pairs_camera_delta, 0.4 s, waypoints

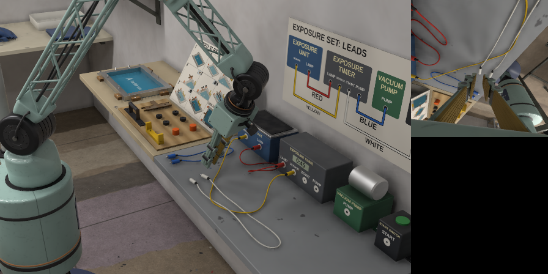R 17 70 1599, -32 67 67, -67 34 -66, 22. Base. Camera 886, 0 -89 -46

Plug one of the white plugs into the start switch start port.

position x=-10 y=+49 z=+32 rotation rx=-0.4 ry=+0.7 rz=-0.2 | base forward=+0 left=+0 turn_left=+0.0
